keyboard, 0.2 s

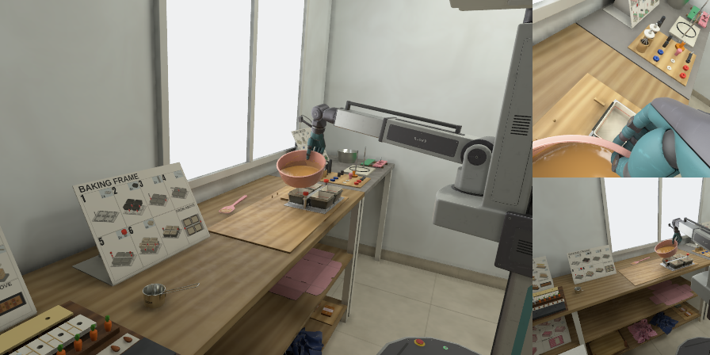R 217 343 1730, -33 90 -27, 38 39 84, 4, tips 15 46 119, 21 65 122, 4 66 122, -12 63 118, -28 66 108. Base. Camera 570, 1 25 97, 100 -4 0

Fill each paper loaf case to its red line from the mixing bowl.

> d17 w37 i1 l1 x4
